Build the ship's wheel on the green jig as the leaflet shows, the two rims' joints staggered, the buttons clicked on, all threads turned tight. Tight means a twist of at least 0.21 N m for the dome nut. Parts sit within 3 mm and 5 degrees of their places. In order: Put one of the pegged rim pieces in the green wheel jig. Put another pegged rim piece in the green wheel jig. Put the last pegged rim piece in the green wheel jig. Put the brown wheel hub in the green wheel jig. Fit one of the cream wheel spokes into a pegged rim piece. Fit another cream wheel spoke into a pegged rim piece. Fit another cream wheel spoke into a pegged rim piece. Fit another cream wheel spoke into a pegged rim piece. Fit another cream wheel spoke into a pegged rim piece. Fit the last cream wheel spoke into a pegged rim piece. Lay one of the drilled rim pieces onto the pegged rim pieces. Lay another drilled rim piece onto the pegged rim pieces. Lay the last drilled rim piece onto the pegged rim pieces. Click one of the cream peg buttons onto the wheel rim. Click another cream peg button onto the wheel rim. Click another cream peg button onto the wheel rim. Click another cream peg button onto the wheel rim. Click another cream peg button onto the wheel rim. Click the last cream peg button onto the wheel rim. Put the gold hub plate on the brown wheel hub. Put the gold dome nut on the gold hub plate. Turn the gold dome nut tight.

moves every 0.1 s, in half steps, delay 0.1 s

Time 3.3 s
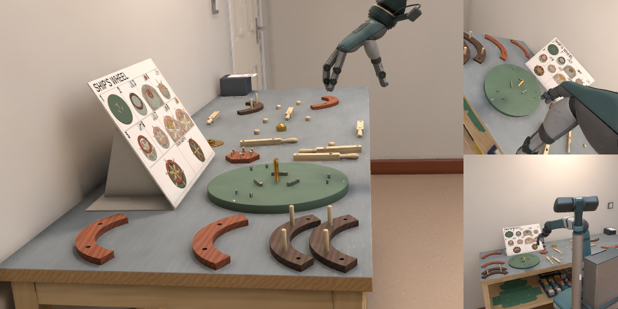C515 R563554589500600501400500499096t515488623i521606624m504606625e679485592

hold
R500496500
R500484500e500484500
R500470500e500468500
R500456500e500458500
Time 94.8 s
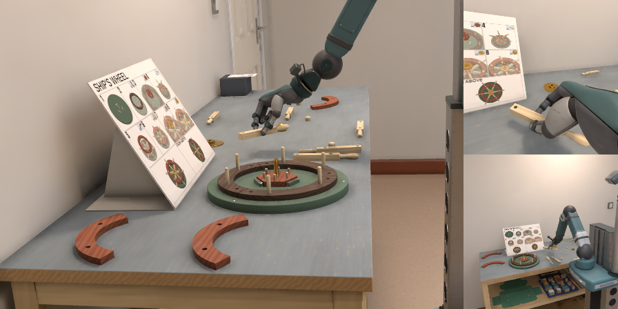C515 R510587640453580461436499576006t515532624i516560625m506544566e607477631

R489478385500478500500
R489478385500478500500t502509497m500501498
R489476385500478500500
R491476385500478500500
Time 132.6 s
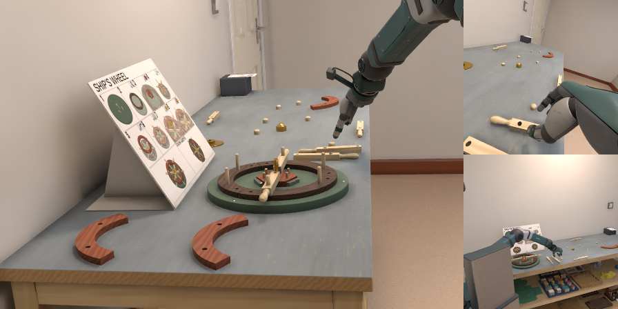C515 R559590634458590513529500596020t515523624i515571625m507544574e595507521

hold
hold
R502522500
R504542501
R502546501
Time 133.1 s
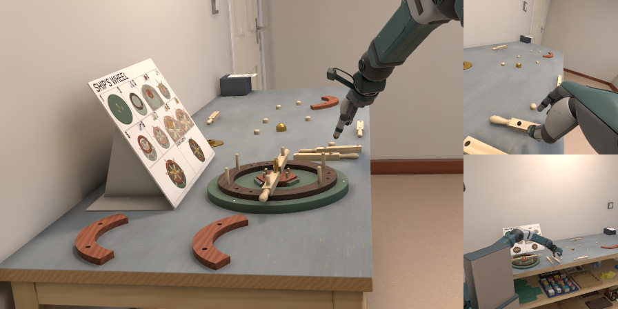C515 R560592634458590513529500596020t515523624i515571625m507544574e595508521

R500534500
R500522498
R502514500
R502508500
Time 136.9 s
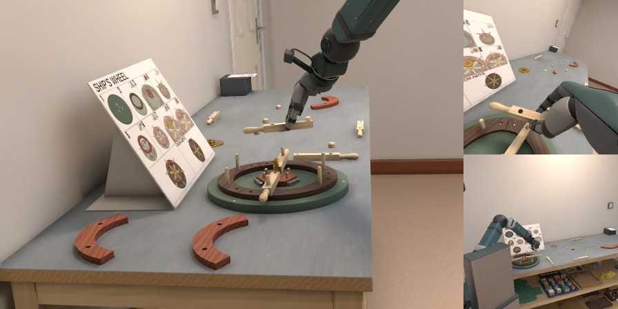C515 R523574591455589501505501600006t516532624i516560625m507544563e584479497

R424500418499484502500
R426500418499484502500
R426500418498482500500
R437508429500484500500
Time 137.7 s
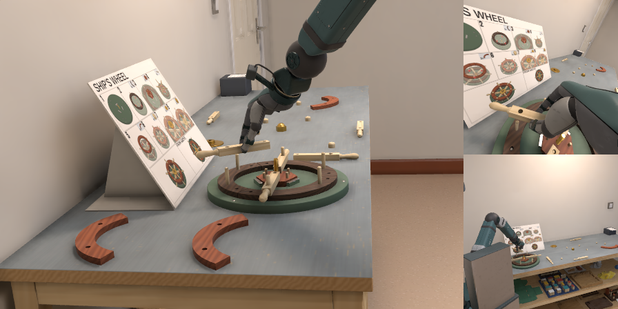C515 R499578563455589491485502599006t516532624i516560625m507544563e575477488

R500512498
hold
hold
R500500500
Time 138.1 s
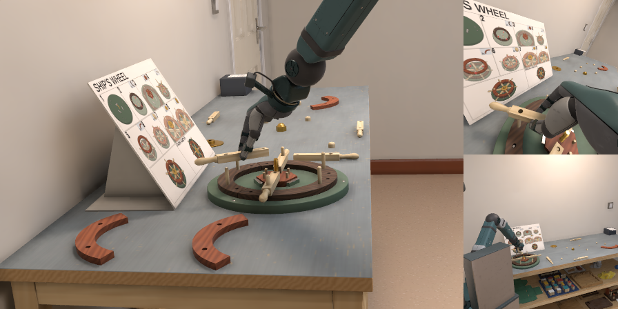C515 R498581562455589491485502599006t516532624i516560625m507544563e574478489

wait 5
R500504502501502504500
R500510502501504506500
R500516502
R500520500499502502500
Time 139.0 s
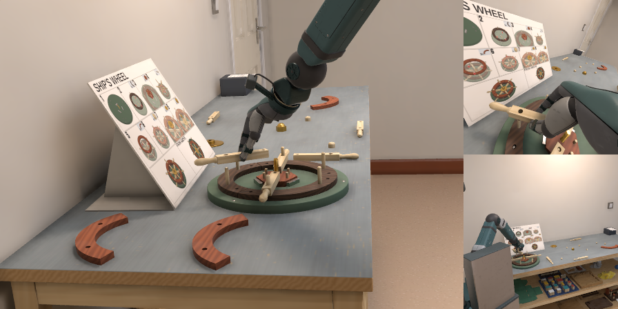C515 R498582563453588492486501599006t516532624i516560625m507544563e574479489

R500518500
R502512500500500500500
R502506500
R500504500
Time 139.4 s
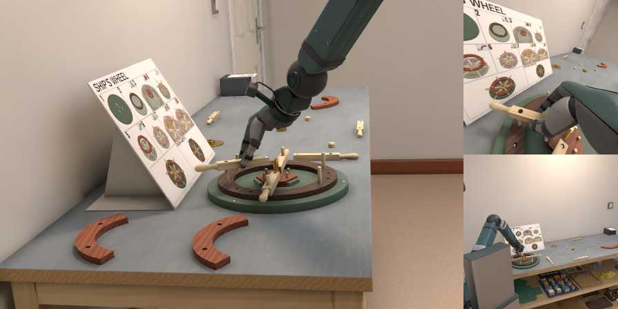C515 R498586563452587492487502599006t516532624i516560625m507544563e573481490

hold
hold
hold
hold
hold
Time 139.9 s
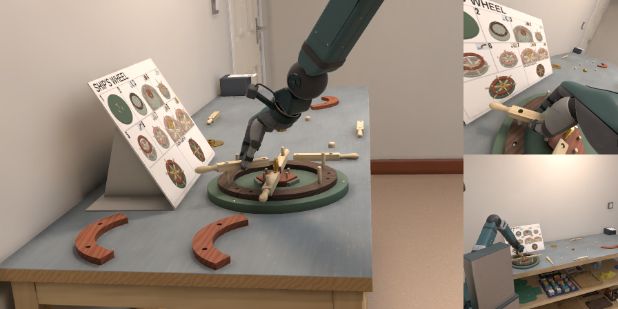C515 R498586563452587492487501599006t516532624i516560625m507544563e572481491

R500504500502500501500
R502512500t500510497m500501499
R502522500
R500526500
R500526500
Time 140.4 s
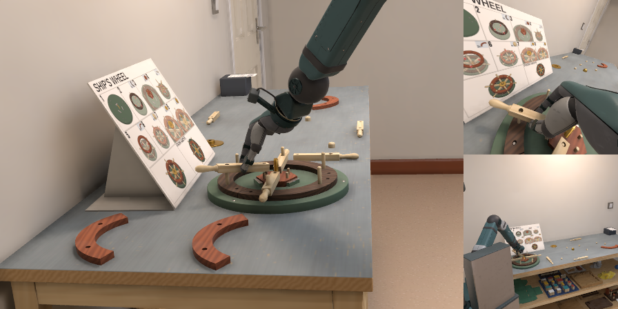C515 R498589563451587493487500599006t516532624i516560625m507545562e572482491

R502524500500500500500
R500522500
R500516500
hold
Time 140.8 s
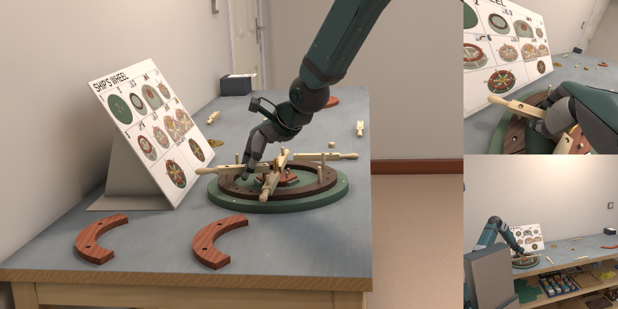C515 R498593563451587493487500599001t515535623i516557624m507545562e570484493

Rt500507498
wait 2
Rt500504499i500498499
Rt501500500i500501500
Rt500498500i500502500
Rt500496500i499504500
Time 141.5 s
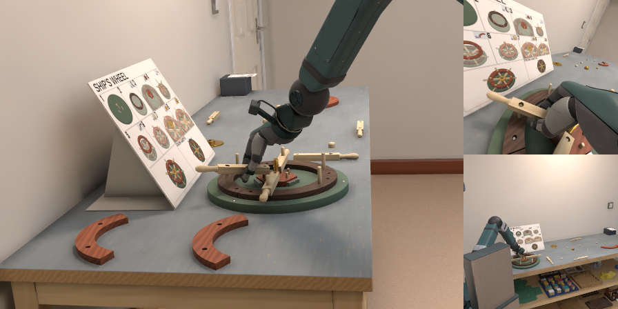C515 R498593563451587493487500599001t515535623i516556624m507545562e570485493

Rt500491500i499510501m500500502
Rt500490500i499511501m500497505
Rt500493501m499499507
Ri500504501m499499512
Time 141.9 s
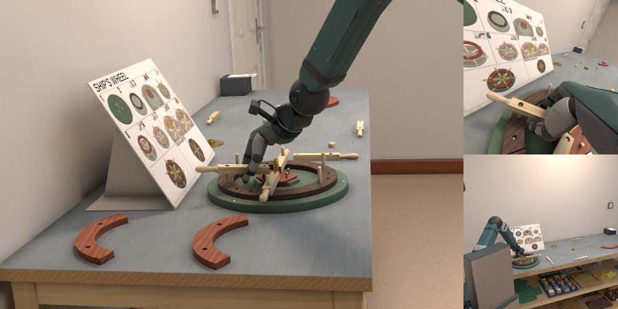C515 R498593563451587493487500599013t515527624i515565625m507545564e570485493

Rm499500511
Ri500501500m500502509
Rm500502508
Rm500502507
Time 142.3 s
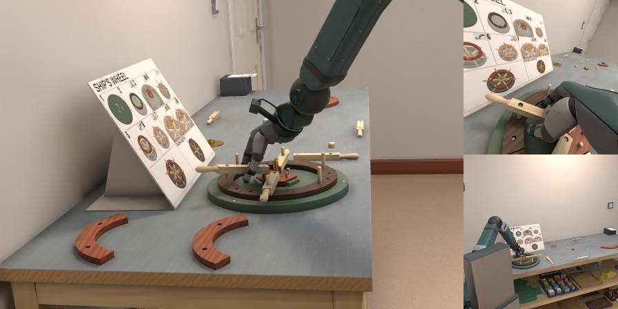C515 R499593563451587494487500599018t515524625i515569625m506543574e570484493

hold
hold
R498496499
R498484499500500500500m499502504
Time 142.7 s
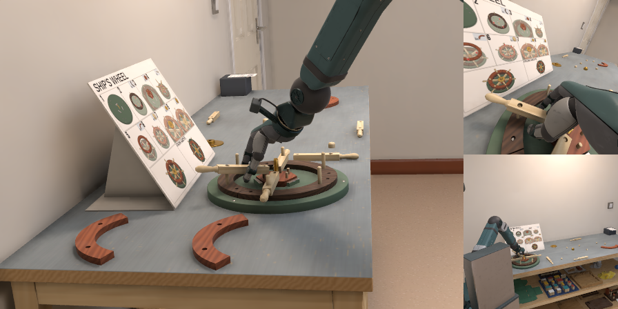C515 R499592563451587494487500599018t515524625i515570625m506543576e571484493

R495482497m499502501
R495484497m500501498
R498488499m500500496
Rm500499498
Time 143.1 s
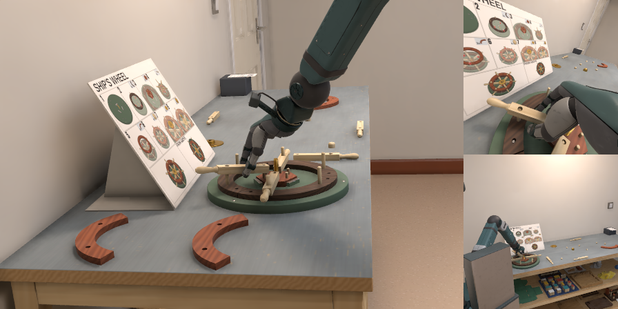C515 R498589563451587494486500599019t515524625i515570625m506545579e571482492

Rm500499498
Rm500499498
hold
Rm500499498
hold
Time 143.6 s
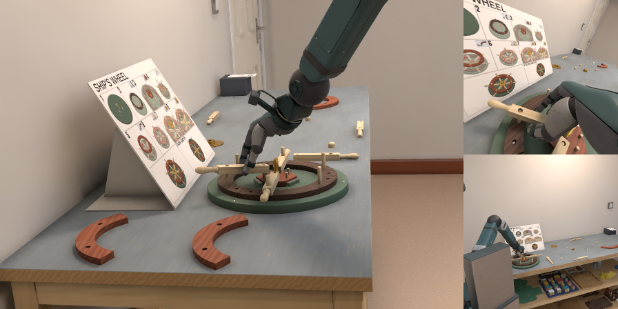C515 R498589563451587494486500599018t515524625i515569625m506544575e572482491

hold
Rt501506500i500496500
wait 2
Rt500505500i500496500
Rt500504500i500496500
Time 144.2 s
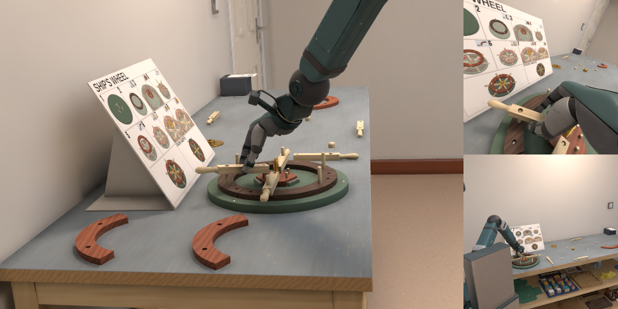C515 R498589563451587494486500599011t516529625i516566625m506543574e572482491

Rt500505500i500496500
Rt500505500i500496500
Rt499505500i500496500
Rt499501500i500496500
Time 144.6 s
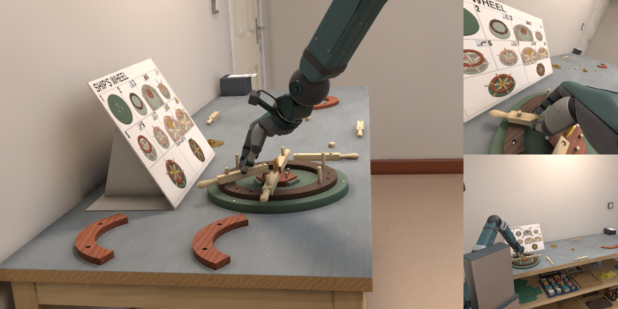C515 R498589563451587494486500599004t516534625i516562625m506543574e572482491

Rt500502499i500498499
R500500500t501506497i501495498m500500498
Rt500507498m500500497
Rm500500497
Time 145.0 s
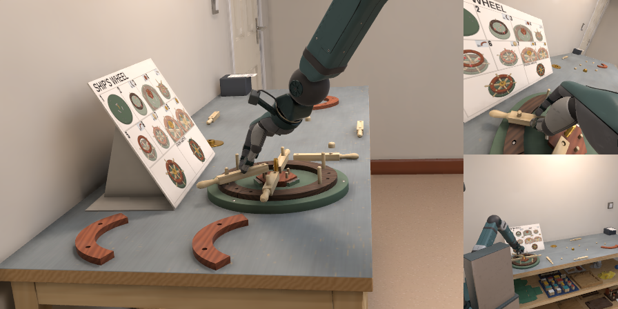C515 R498588563451587494486500599000t516537624i516558624m506543573e572482491

R500498500i500497499m500500497
R500496500t499503499m500500497
Rt500503499i500496499m500500497
Rt500501500i500499500m500500497
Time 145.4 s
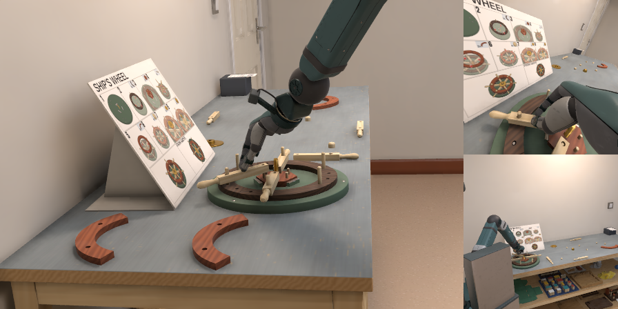C515 R498588563451587494486500599000t515540623i516557624m506543570e572482491

R500498500m500500497
Rm500501498
Rt500502500i500499500
Ri500499500
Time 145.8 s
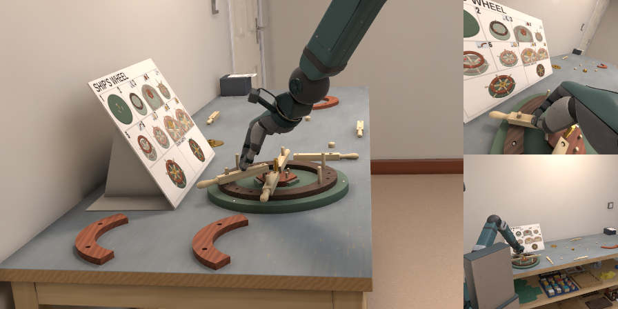C515 R498588563451587494486500599000t516540623i516556624m506544566e572482491

Rt500503499i500498499
Rt500504498i500496499m500500499
Rt501506498i501495499m500500498
Ri501495498m500500497
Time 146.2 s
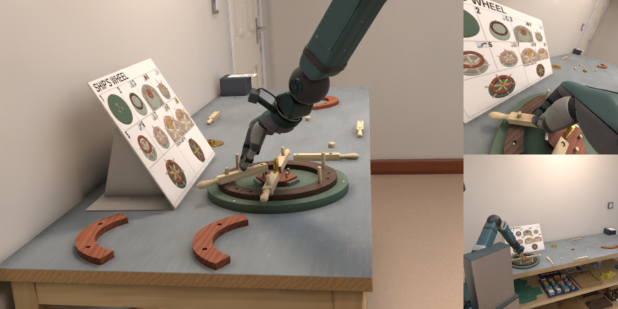C515 R498588563451587494486500599000t516542623i516554624m506544566e572482491

Rt500500502i500500502m500499509
Rt499494502i499505502m500499507
Rt499481501i498516501
Ri499518499m500500502
